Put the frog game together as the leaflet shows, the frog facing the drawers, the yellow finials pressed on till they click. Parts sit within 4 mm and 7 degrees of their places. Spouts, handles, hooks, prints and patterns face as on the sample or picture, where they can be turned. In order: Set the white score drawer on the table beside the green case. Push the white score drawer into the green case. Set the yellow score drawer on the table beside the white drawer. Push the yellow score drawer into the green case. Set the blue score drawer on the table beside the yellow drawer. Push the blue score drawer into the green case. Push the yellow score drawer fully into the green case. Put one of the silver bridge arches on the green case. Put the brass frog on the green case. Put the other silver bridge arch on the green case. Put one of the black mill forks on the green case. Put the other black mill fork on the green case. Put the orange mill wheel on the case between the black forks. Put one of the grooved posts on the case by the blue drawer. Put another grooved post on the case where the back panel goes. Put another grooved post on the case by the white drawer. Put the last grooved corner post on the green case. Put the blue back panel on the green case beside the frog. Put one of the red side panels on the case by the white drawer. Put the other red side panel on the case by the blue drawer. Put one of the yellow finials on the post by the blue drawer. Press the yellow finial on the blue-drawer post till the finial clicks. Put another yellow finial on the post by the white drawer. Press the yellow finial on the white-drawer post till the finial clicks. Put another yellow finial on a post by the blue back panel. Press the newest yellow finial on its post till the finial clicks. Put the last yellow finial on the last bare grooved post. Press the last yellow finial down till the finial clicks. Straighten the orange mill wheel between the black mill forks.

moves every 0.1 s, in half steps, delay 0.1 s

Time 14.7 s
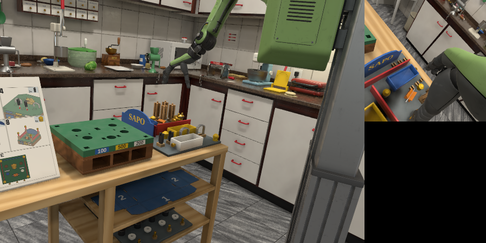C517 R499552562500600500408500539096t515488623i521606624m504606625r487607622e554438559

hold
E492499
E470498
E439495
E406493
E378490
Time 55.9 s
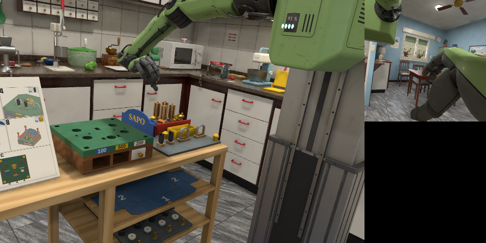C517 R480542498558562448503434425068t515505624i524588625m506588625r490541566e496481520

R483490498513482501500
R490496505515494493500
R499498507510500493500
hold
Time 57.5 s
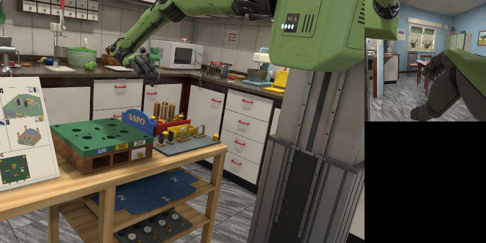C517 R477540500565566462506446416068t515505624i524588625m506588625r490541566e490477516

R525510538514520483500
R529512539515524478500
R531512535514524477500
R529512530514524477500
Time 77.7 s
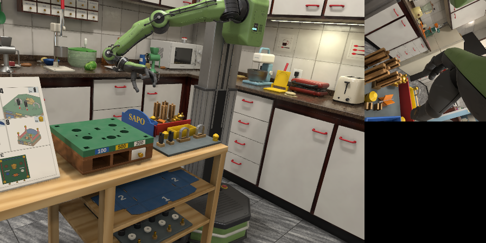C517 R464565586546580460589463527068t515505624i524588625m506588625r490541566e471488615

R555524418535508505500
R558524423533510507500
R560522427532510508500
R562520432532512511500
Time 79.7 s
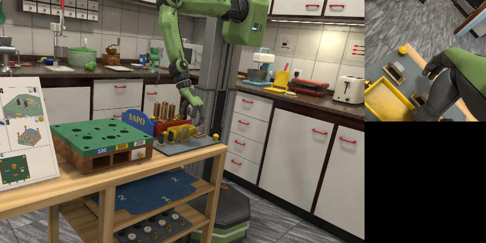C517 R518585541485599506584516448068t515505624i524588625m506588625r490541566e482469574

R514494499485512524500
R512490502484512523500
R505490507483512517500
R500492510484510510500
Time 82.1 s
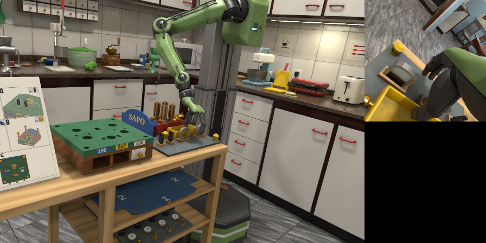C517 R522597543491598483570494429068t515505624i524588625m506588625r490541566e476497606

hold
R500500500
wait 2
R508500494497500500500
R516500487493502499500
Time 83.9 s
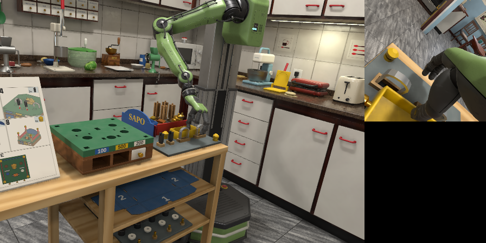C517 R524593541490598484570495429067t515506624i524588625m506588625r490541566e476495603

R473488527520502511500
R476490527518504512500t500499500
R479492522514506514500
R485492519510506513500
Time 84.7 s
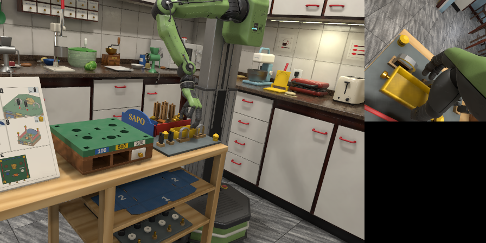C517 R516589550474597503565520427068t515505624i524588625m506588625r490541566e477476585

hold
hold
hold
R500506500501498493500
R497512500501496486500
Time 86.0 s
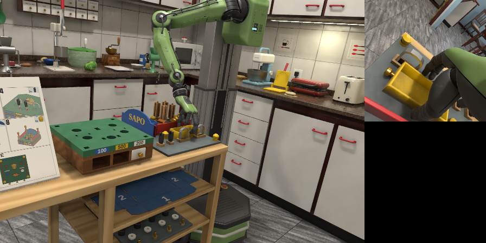C517 R515598550491599494569502428068t515505624i524588625m506588625r490541566e474491603

hold
hold
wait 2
R500502500
R500504500
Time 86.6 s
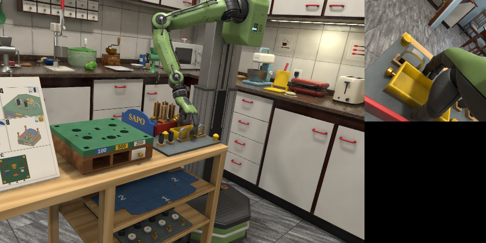C517 R515598550492599493569501428068t515505624i524588625m506588625r490541566e474492604

R500504500
hold
hold
Rt500507500i500493500m500493500
Rt500513500i500488500m500488500
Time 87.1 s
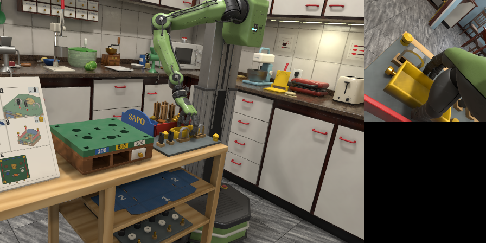C517 R515599550492599493569501428068t515505624i524588625m506588625r490541566e474493604

Rt500512500i500488500m500488500
Rt500502500i499499500m500499500
Rt501517498i499494499m500495498r500500498
Rt502532494i498488498m499488496r500500497
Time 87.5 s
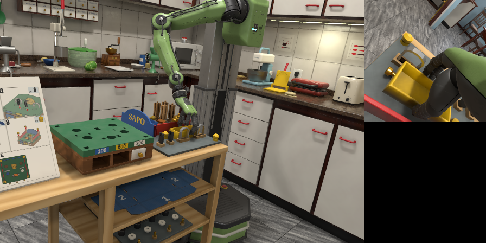C517 R515599550492599493569501428055t515511624i524581626m506581626r490541566e474493604

Rt503537491i498483497m499484495
Rr500500497
Rt503538490i499479497m500480495r500500497
R501500498
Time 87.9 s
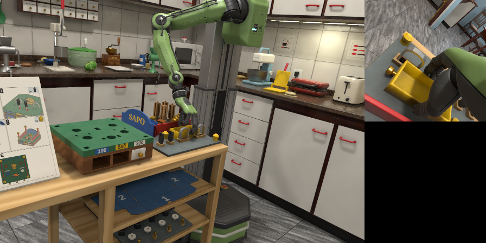C517 R515599550492599493569501428052t515514624i523581625m506581625r490541562e474493605

Rr500500497
R501496498502500501500
R501486498506498502500
R501474498511498506500t503539489m499482495r500501498
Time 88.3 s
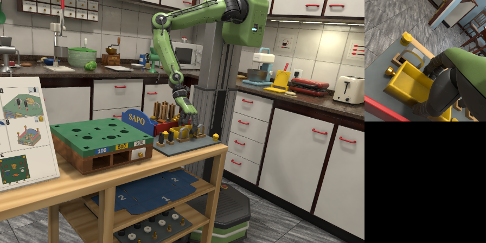C517 R515598550491599494569502428052t515513625i524580626m506580625r490541559e474492604

R503468497515498510500
R505468497514502517500
R507472498508506525500i498480496r500501499
R510474498502508525500
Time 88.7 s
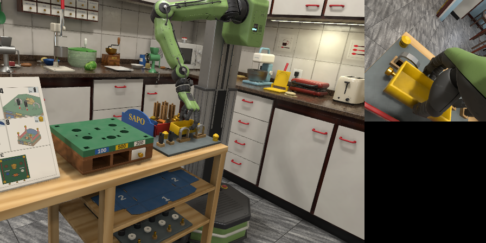C517 R515592550482598504568515429052t515513625i524580626m506580625r490542557e475480590

R518472491499508517500
R522476489497506510500
R513484497492504509500
R505488504490504510500
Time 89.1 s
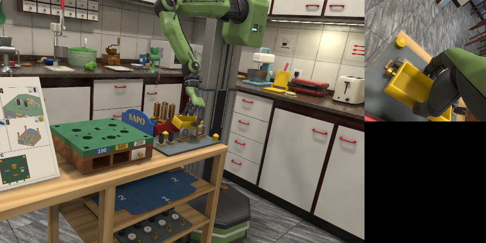C517 R518587548470595504562522425052t515513625i524580626m506580625r490542556e480473579

R506488502495504506500
R507488501499502504500
R506492502496502505500
R505492504495502506500
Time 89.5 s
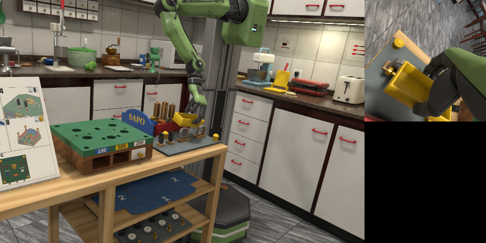C517 R519584549465594501559522423052t515513625i524580626m506580625r490542556e480473578

R502488504496502505500
R503488503499502504500
R505490504498502506500
R506492505496502505500
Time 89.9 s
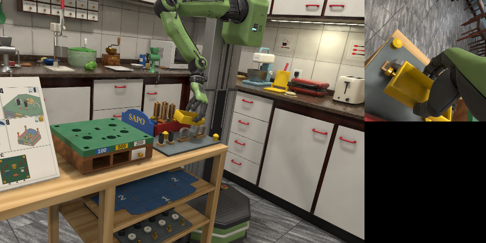C517 R520582549462592499557523421052t514513625i524580626m506580625r490542556e480473579

R505492504497502503500t505538489r500501499
R503492505
R503490505497500503500
R505490504496500505500e496504507
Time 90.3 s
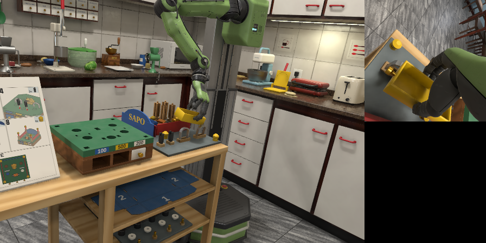C517 R521580550459591498556523420052t515513624i524580626m506580625r490543556e480473578

R505490504499502504500e505496491
R505492504499502504500e507492485
R505492504497502503500
R503492505497500503500
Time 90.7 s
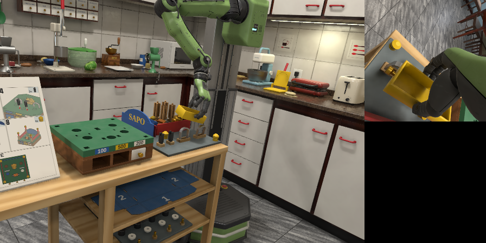C517 R521578551457590497554523419052t516513624i524580626m506580625r490543556e480472578

R503490505499500502500
R503490505e505494491
R506492505499502502500e503498497
R506492505497500503500
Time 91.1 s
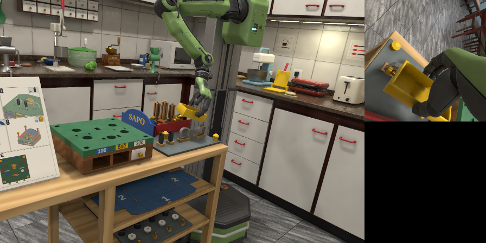C517 R522577552455589496553523419052t516513624i524580626m506580625r490543556e480472578

R505492504
R503492505500500503500
R505492507499500502500
R505492507499500502500
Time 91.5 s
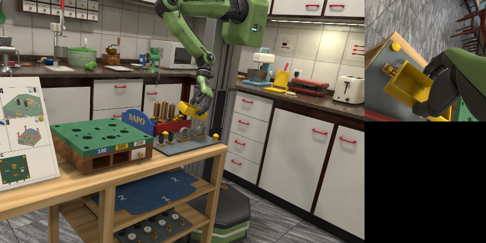C517 R523575553454588495553523418052t516513624i524580626m506580625r490543556e481472577

R505492507
R505492507499500502500
R506492505
R505492504
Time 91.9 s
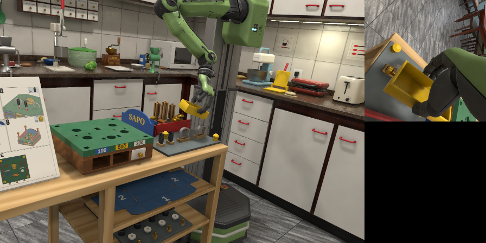C517 R524573554453588494552523418052t516513624i524580626m506580625r490543556e480473578

R505492504
R506492505499500502500t502538489
R506490505
R506490505
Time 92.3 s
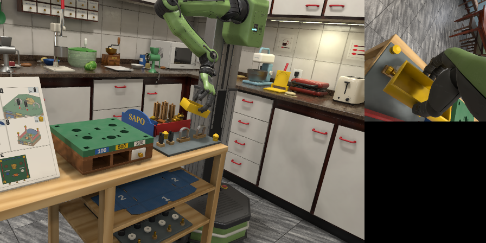C517 R525572555452588494552523418052t515513624i524580626m506580625r490543556e480472578

R507492504
R507492504
R507492504499500502500
R507492504497500500500
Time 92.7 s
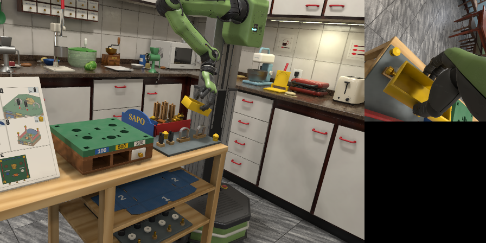C517 R527570556452587494552523418052t515513624i524580626m506580625r490543556e482471575

R506492505
R506490505
R509490502
R510492500
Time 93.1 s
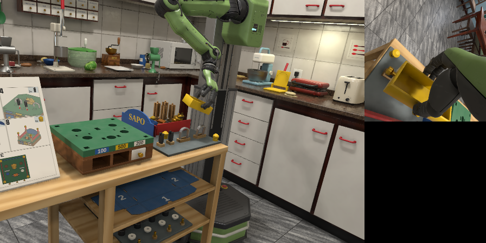C517 R528568557452587492552521418052t515513624i524580626m506580625r490543556e481472576

R507492504498498499500
R508492506e485516524
R506490508e506498489
R507490504499500502500e510494482
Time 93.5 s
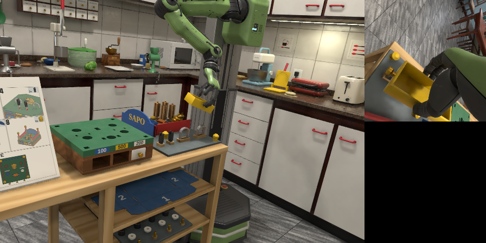C517 R529566557453588491553521418052t515513624i524580626m506580625r490543556e480472578

R508492499e500502500
R509492502498500499500
R506490505
R506490505
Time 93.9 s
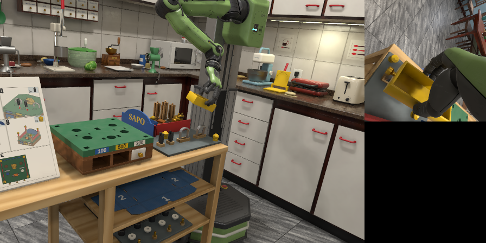C517 R531564558453588491553520418052t515513624i524580626m506580625r490543556e481472577

R507490504
R509490502500498500500
R509492502
R506492502498500499500
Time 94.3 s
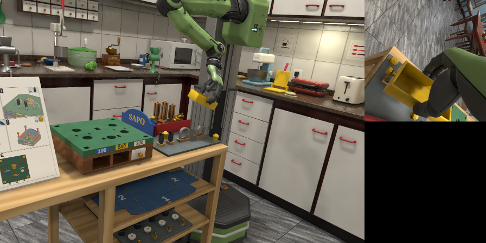C517 R533562558453588490554520418052t515513624i524580626m506580625r490543556e483470574

R503492503497500500500
R504492501
R503494500
R503496497
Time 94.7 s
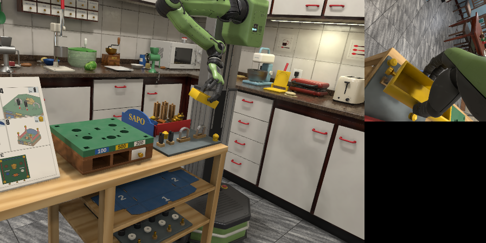C517 R533561558453588489554518418052t515513624i524580626m506580625r490543556e482471575

R503496497
R501498498497500500500e486514520
R498498499e468540551
R500498500e471538551
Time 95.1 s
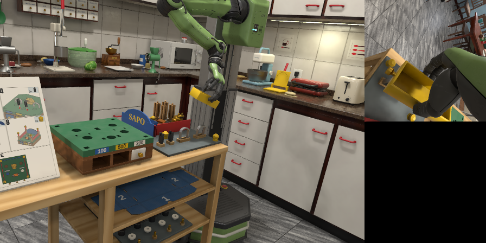C517 R534560558453587488554518417052t515513624i524580626m506580625r490543556e483470574

R500498500497500500500e484522529
Re495510509
R504500498500500500500
hold
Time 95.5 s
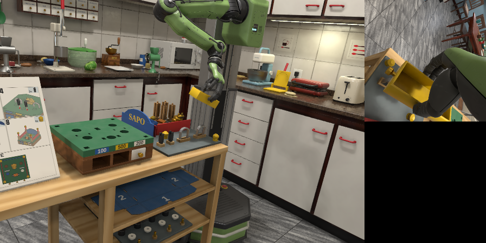C517 R534560558453587487554517417052t515513624i524580626m506580625r490543556e479475581

hold
hold
hold
B500500507
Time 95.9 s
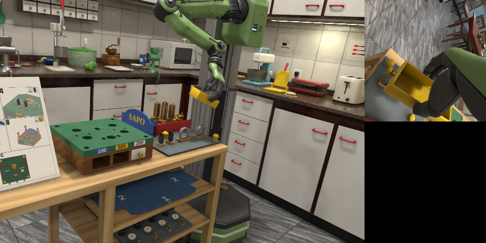C517 R534560558453587487554517417052t515513624i524580626m506580625r490543556e479475580

B500500522
B500500540
B500500554
R504500498 B500500563
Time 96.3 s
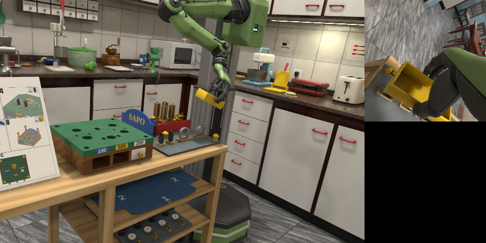C517 R542560555454587483560517422052t515513624i524580626m506580625r490543556e484475575

B500500565
B500500562
B500500553
B500500540
